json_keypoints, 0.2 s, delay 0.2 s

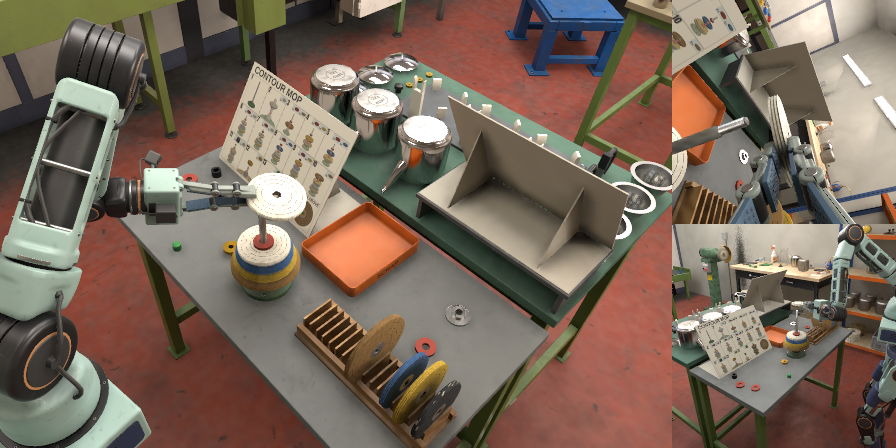R 496 79 318, 77 -62 -16, 5 -19 98, 11. Base. Camera -34 -514 1046, 57 40 -71, 61 -79 4
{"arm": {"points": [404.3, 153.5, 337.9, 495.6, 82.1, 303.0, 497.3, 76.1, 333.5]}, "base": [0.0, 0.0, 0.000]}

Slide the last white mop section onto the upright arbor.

{"arm": {"points": [397.7, 195.6, 308.9, 496.4, 127.7, 296.7, 496.7, 127.6, 317.1]}, "base": [0.1, 0.1, 0.000]}
